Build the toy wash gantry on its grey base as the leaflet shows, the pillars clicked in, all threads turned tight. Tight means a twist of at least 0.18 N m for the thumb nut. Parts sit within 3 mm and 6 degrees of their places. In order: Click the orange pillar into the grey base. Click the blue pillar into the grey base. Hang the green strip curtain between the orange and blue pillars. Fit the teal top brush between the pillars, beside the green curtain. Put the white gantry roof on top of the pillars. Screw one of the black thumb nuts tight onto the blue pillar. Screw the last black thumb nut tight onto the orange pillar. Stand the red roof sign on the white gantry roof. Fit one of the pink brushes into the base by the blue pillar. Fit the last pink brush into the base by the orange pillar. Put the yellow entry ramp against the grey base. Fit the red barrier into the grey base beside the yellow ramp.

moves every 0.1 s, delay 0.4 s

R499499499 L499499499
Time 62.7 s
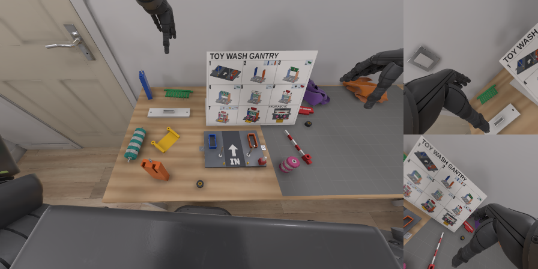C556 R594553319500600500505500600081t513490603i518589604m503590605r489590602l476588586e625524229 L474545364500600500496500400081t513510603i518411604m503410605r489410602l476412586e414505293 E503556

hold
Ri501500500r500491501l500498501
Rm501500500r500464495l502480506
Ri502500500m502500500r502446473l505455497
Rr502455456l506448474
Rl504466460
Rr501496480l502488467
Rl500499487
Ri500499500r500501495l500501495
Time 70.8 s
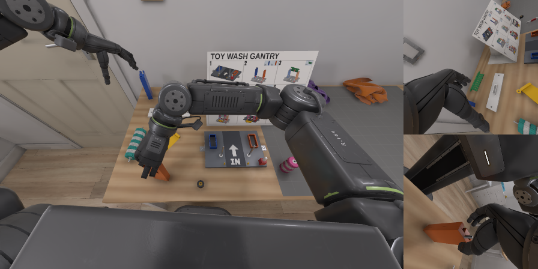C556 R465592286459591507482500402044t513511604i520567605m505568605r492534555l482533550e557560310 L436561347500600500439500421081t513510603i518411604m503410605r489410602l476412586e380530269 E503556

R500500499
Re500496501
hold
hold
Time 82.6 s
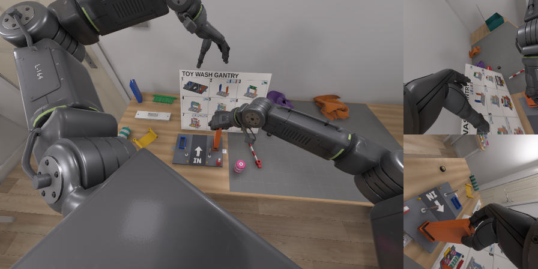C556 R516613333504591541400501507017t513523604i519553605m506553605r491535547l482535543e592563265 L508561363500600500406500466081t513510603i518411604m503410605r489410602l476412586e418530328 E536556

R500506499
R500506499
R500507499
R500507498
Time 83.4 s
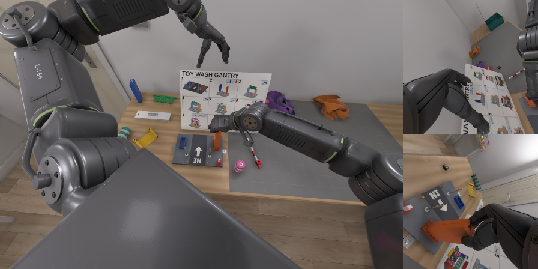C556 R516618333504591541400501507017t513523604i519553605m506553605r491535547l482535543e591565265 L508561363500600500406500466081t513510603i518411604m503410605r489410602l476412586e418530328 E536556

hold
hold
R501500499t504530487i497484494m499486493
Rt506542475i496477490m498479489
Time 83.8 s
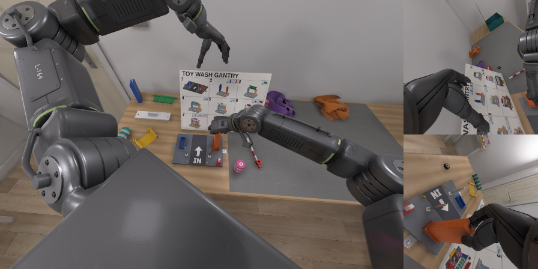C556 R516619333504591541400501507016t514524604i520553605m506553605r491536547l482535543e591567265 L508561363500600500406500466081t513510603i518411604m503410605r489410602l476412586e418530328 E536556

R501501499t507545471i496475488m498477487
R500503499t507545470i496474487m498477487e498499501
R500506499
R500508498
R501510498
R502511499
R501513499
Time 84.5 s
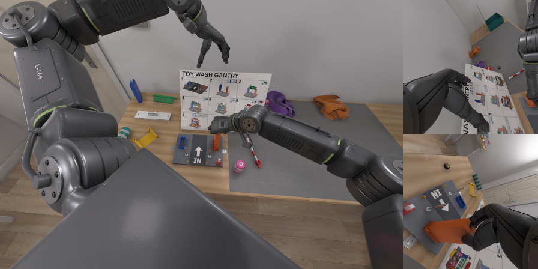C556 R516620333504591541400501507015t513525604i520553605m505553605r491536547l482535543e591567265 L508561363500600500406500466081t513510603i518411604m503410605r489410602l476412586e418531328 E536556

R500515498
R500517498
R501519499
R501500500
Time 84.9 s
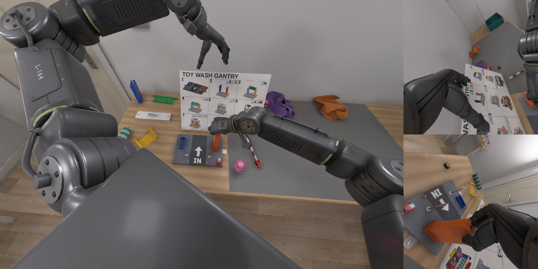C556 R516621333503591542400501507015t512525604i519552605m504552604r491536547l482535543e590567265 L508561364500600500406500466081t513510603i518411604m503410605r489410602l476412586e418531328 E536556

hold
hold
hold
hold
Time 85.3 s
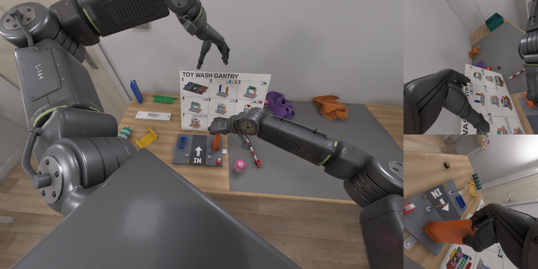C556 R516622334503591542400500507015t510524604i519551605m504551604r491536547l482535543e590568266 L508561364500600500406500466081t513510603i518411604m503410605r489410602l476412586e418531329 E536556

hold
R500499498
R501496498
hold
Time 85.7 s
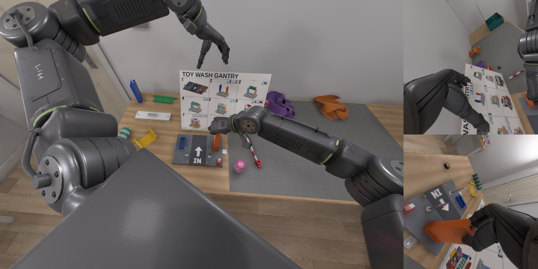C556 R516621333504591541400501507015t512524604i520551605m504552604r491536547l482535543e590567265 L508561363500600500406500466081t513510603i518411604m503410605r489410602l476412586e418531328 E536556

Rt507546470
hold
hold
R500497498
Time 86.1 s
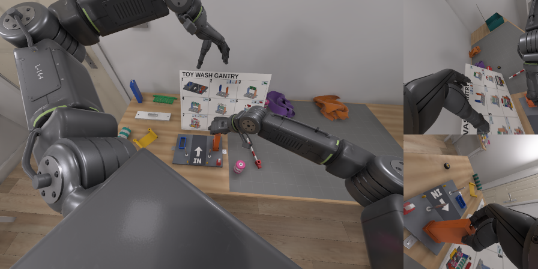C556 R516620333504591541400501507015t513524604i520552605m504552604r491536547l482535543e591567264 L508561363500600500406500466081t513510603i518411604m503410605r489410602l476412586e418531327 E536556

Li501500500r500507501l500501501
Lm501500500r500532497l501517506
Li502500500m502500500r501553476l505544499
Lr502547460l506553476
Lr502525458l504537460
Lr501505475
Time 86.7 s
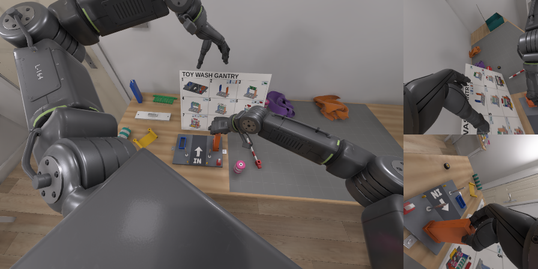C556 R516620333504591541400501507015t513524604i520552605m504552604r491536547l482535543e591567264 L508561363500600500406500466081t513510603i518411604m503410605r489411602l476412586e418530327 E536556

Lr500500492l500499485
Rt506545471 Lr500500496l501499495
R500499498 Lr500500498l500499498
hold
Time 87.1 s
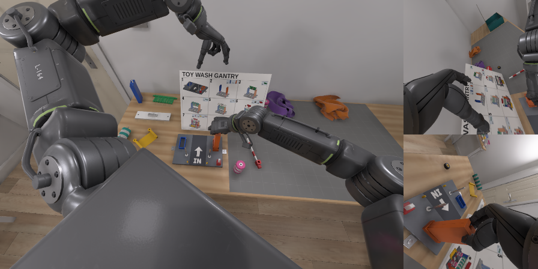C556 R516620333504591541400501507015t513524604i520552605m504552604r491536547l482535543e591567264 L508561363500600500406500466081t513510603i520411604m505410605r491466567l482467568e418531327 E536556

Ll500500499
hold
hold
hold
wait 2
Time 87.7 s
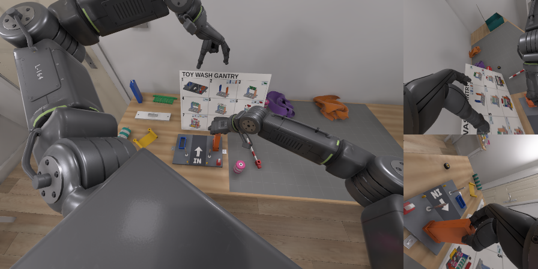C556 R516620333504591541400501507015t512524604i520552605m504552604r491536547l482535543e590567265 L508561363500600500406500466081t513511603i520411604m505410605r492466556l482467550e418531328 E536556

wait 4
Rt504539479i497479491m500481490 Lt500498501i500505501m500502500
R500498498t501517495i499492497m500492497 Lt500493501i500510501m500508500
R500497498t500499500i501500500m501500500 Lt500489501i500514501m500512500
R500496499t501499500i502501500m501501500 Lt500488501i500512500m500512500
Rt501499500i501502500m500502500 Lt500488500i500511500m500512500
Rt500499500i500502500m500502500 Lt500489500i500504500m500511500
Rt500496499i501505500m500505500r500500501l500500501 Lt500495500i500505500m500505500
Rt500493500i500508500m500509500r500498503l500500502 Li501500500
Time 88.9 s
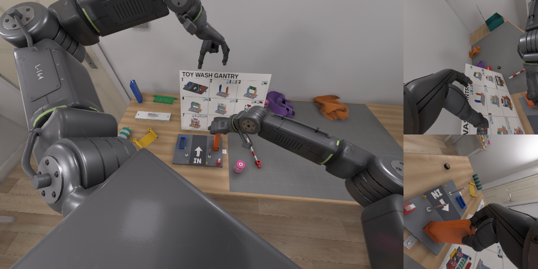C556 R516620333504591541400501507019t512522604i519553605m505553605r491536547l482535543e591567265 L508561363500600500406500466068t513502605i520423606m505420605r492466556l482467550e418531328 E536556

Rt500495500m500507500r500498505l500499502 Lt500491499i500506499m500504499r500500499l500500499
Ri500504500m501504500r500500504l501498505 Lt500499500i500501500m500502500r500500499l501500500
Rr500500502l500499503 Lt500495500i499504500m500504500
Rt500501500r500500502 Lt500502500i500499500m500500501r500500501
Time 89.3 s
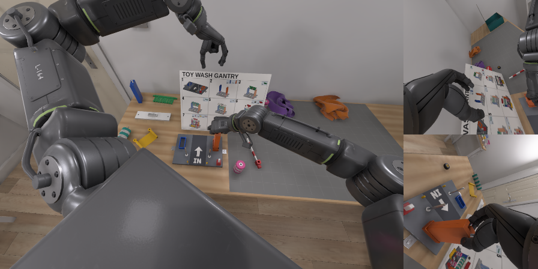C556 R516620333504591541400501507023t513520604i520556605m504556605r491536547l482535543e591567265 L508561363500600500406500466049t513492605i520430606m505431605r492466556l482467550e418531328 E536556

Rl500500501 Li500499500
Rr500500502 Lm500499500
Rr500500502l501500501
Rl500500501
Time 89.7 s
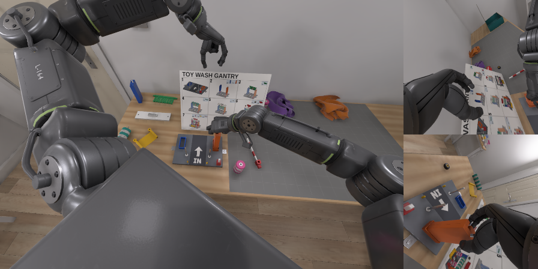C556 R516620333504591541400501507034t512516604i520562605m505562605r491534553l481533548e591567265 L508561363500600500406500466043t513488604i520433605m505433606r492466556l483467550e418531328 E536556

R500498498l500500501 L500499499
R500493495r500500501l500500501 L496501503500498500500
R500485492 L491504508500496499500
R501473486499502500500 L483508516501492498500
R505463481499504501500 L477511523501489497500
R521464475498509502500 L472513528501484497500
R540471471497513503500 L471514530501481496500
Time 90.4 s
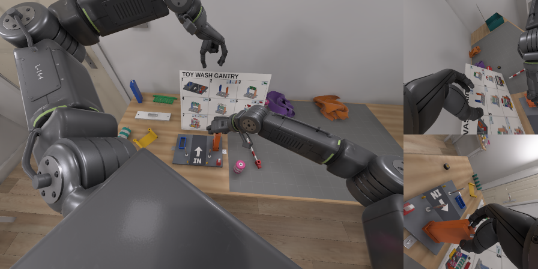C556 R516619332504591541400501507034t513516604i520562605m505562605r492534555l482533549e591566264 L507562364500600500406500465044t513489604i520433605m505433605r492466556l483467550e417531327 E536556

R556482471496518504500e542489456 L472513529502479496500
R564489472495521505500e541491450 L473513527502478496500
R564493474495524506500e536494448 L474512525502478496500
R563494476494526506500e531495448 L474512523502477495500
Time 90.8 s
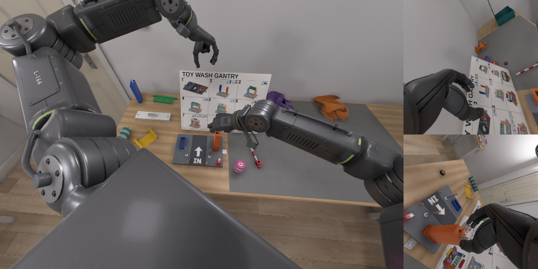C556 R518609327505592540401500511034t513516604i520562605m505562605r492534555l482533550e596561262 L501565371503600500411503454044t513489604i520433605m505433605r492466556l483467550e414535326 E536556

R560494476494527506500e527496447 L474511521502477495500
R559494476494528506500e523496447 L475511519502477495500
R558492476494528507500e518495449 L476510518502478496500
R558491476494528507500 L477509517502478496500
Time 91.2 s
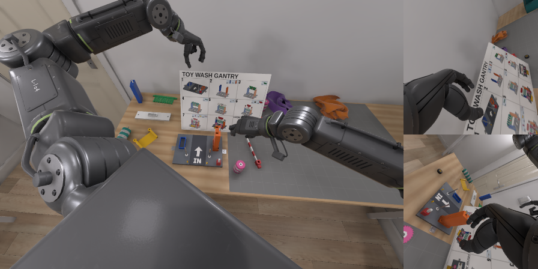C556 R541604317509594533407495537034t513516604i520562605m505562605r492534555l482533550e613557241 L490570383508600504428508431044t513489604i520433605m505433605r492466556l483467550e408541322 E536556

R558490476493528507500 L477509516501477495500
R557490475493528506500 L477510515501477495500
R557489475494528506500 L476510514502477495500
R557489475494528506500 L477509513502477496500
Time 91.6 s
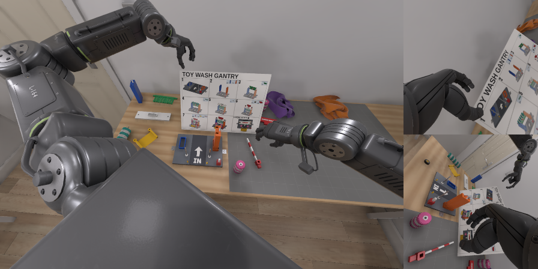C556 R561601310510597523425492566034t513516604i520562605m505562605r492534555l482533550e620556224 L481574390513599508450514415044t513489604i520433605m505433605r492466556l483467550e405544320 E536556

R559488474494528506500 L477509512502477496500
R560488474494527506500 L477509511502477496500
R562488473495525505500 L476509511502477495500
R563488473496522505500e496491466 L476509510502477495500
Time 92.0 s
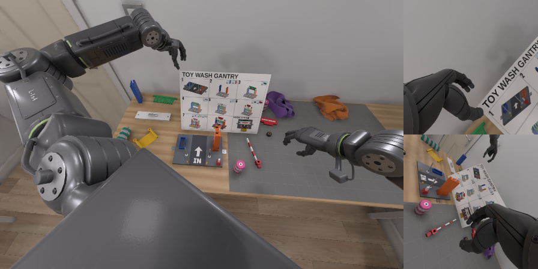C556 R578599302509599514448493585034t513516604i520562605m505562605r492534555l482533550e622554211 L474578395516598512472516405044t513489604i520433605m505433605r492466556l483467550e403546318 E536556

R560488473496519504500 L476509510501477495500
R554489475497515503500 L476509509501477496500
R542492480497510502500 L476510508501477496500
R531494486498506501500 L476509508502477495500
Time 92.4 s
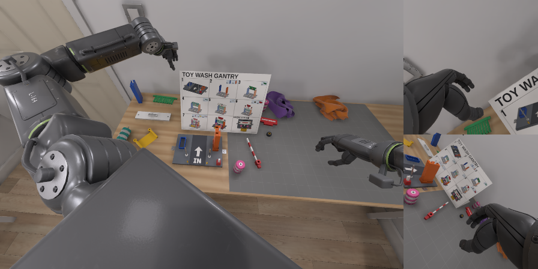C556 R599595294504600505478496597034t513516604i520562605m505562605r492534555l482533550e622552197 L466581400517597519500519402044t513489604i520433605m505433605r492466556l483467550e402547317 E536556

R518496492499504500500 L476509508502477495500
L475509507502477495500
L475509506501478496500
L474509505501478496500
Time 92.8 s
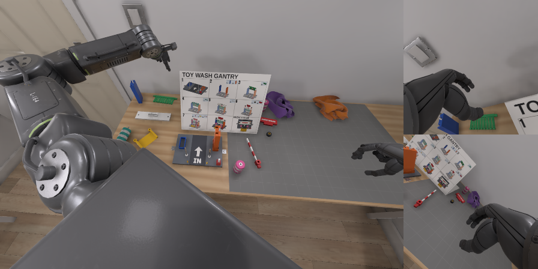C556 R619591285500600500498500600034t513516604i520562605m505562605r492534555l482533550e620550187 L457585404516595525531519407044t513489604i520433605m505433605r492466556l483467550e402548317 E536556

L473508505501477496500
L473509504501477495500
L472509504502477495500
L472508503502477495500
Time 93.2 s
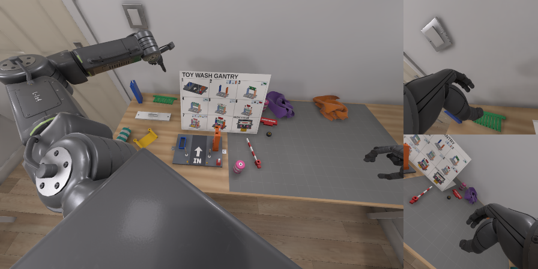C556 R622591284500600499500501600034t513516604i520562605m505562605r492534555l482533550e620550187 L449588406515594530553519417044t513489604i520433605m505433605r492466556l483467550e403548318 E536556

L471508502502477496500
L471508502501477496500
L470509501501477496500
L469509500501477495500
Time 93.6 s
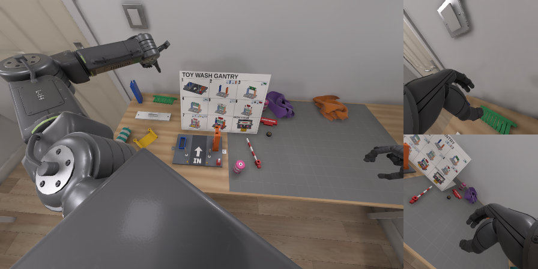C556 R622591284500600499501501600034t513516604i520562605m505562605r492534555l482533550e620550187 L440591409511593535574516435044t513489604i520433605m505433605r492466556l483467550e404548319 E536556

L467509499501477495500
R500499498 L465509498501478495500
L463510498501478496500
L461510498501478496500
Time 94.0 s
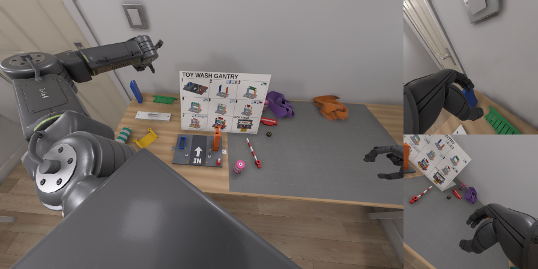C556 R622591284500600499500501600034t513516604i520562605m505562605r492534555l482533550e620550187 L430595410506592539590512457044t513489604i520433605m505433605r492466556l483467550e405548320 E536556

L458512498501478496500
L456514499502479496500
L460520502502481496500
L467525505501485497500
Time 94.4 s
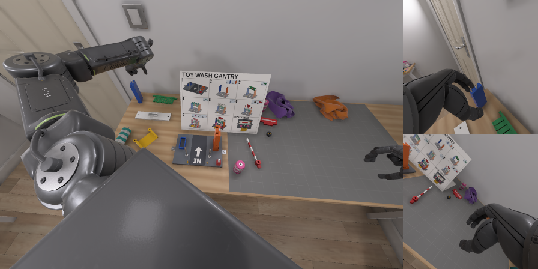C556 R622591284500600499500501600034t513516604i520562605m505562605r492534555l482533550e620550186 L418598410501591541598507483044t513489604i520433605m505433605r492466556l483467550e406548321 E536556

L479525507500490498500
L489522508
R500500499 L496514505
hold
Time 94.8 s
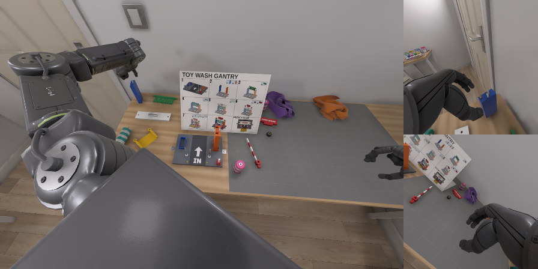C556 R622591284500600499500501600034t513516604i520562605m505562605r492534555l482533550e620550186 L403603410495591542600502508044t513489604i520433605m505433605r492466556l483467550e407548322 E536556

L500501499
hold
hold
hold
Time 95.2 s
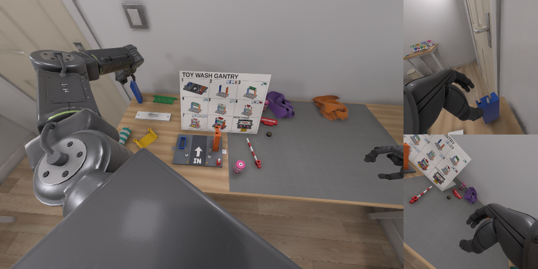C556 R622591284500600499500501600034t513516604i520562605m505562605r492534555l482533550e620550186 L398612412493591541599500517044t513489604i520433605m505433605r492466556l483467550e412549326 E536556

L500502501
L500506503
L499512506
L499517509501500500500
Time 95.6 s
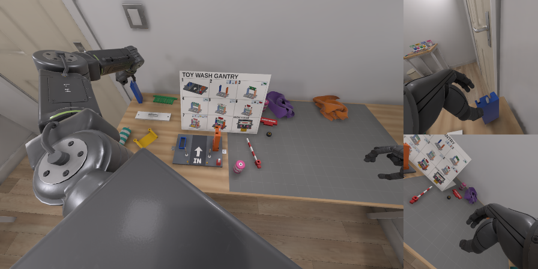C556 R622591284500600499500501600034t513516604i520562605m505562605r492534555l482533550e620550186 L398612413493591542599500517044t513489604i520433605m505433605r492466556l483467550e413550327 E536556

L499521510
L499522509
L498518507
L499513505
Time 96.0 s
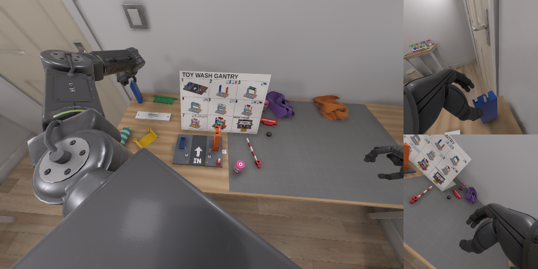C556 R622591284500600499500501600034t513516604i520562605m505562605r492534555l482533550e620550186 L397616415493591542599500517044t513489604i520433605m505433605r492466556l483467550e416551329 E536556

L499507502
hold
hold
hold
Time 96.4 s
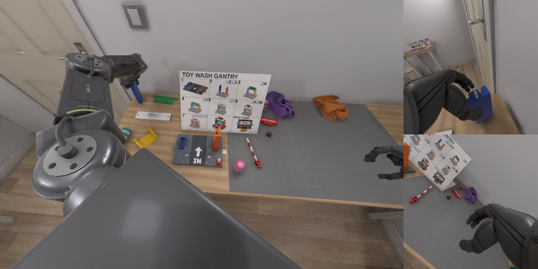C556 R622591284500600499500501600034t513516604i520562605m505562605r492534555l482533550e620550186 L397622418493590542599500517044t513489604i520433605m505433605r492466556l483467550e421554332 E536556

Lt500497500i500503500m500503500
Lt500495500i500505500m500505500
Lt500495500i500505500m500505500
Lt500495500i500505500m500505500
L500499499t500496500i500505500m500505500
Lt500496500i500505500m500505500
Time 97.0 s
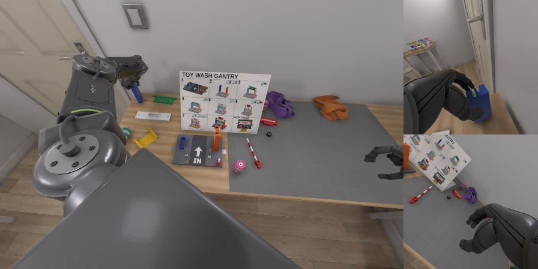C556 R622591284500600499500501600034t513516604i520562605m505562605r492534555l482533550e620550186 L397624418493590542599500517042t513488604i520434605m505434605r492466556l483467550e423556333 E536556

Lt500496500i500505500m500505500
Lt500496500i500505500m500505500
Lt500496500i500505500m500505500
Lt500496500i500505500m500505500
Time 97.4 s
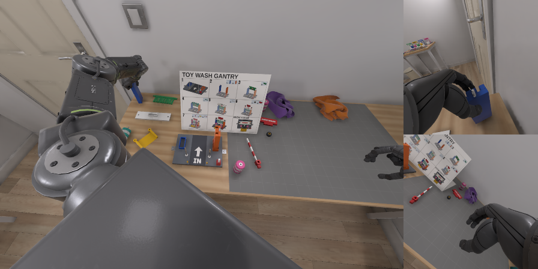C556 R622591284500600499500501600034t513516604i520562605m505562605r492534555l482533550e620550186 L397624418493590542599500517030t513482604i520440605m505440605r492466556l483467550e423556333 E536556

Lt499500500i500505500m500505500
Lt500496499i500502499m500502499r500500499
Lt501487496i499505498m500504497r500500498l500500498
Lt502478493i499507497m500507496r500500497
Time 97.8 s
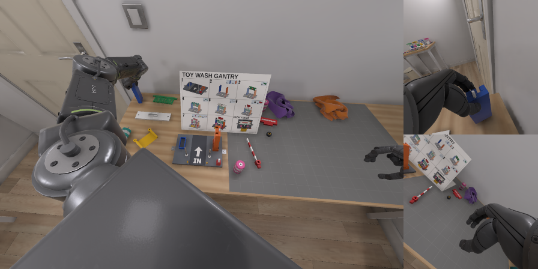C556 R622591284500600499500501600034t513516604i520562605m505562605r492534555l482533550e620550186 L397624418493590542599500517021t513479604i520445605m505445605r492466556l483467550e424556333 E536556

L500498499t502478493i498509497m499509496l500500498
L500493498i498510496m499510496r500500498l500500498
L500487498r500500498
L500480498r500500498l501500498
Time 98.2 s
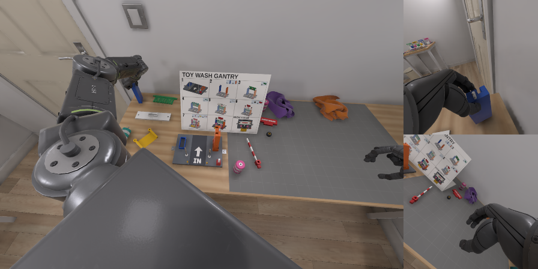C556 R622591284500600499500501600034t513516604i520562605m505562605r492534555l482533550e620550186 L397624418493590542599500517018t513478604i520447605m505447605r492466555l482467549e424556333 E536556

L500476499i499510497r500500498
L500478499
L500483499r500500498l500500498
hold
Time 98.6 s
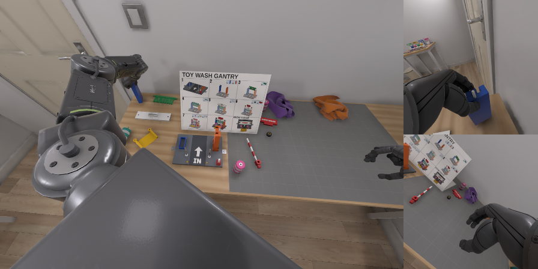C556 R622591284500600499500501600034t513516604i520562605m505562605r492534555l482533550e620550186 L397622418493590542599500517017t513477604i519447605m505448605r492467552l482467547e423555333 E536556

hold
Lt501480493r500499498l500499499
hold
hold
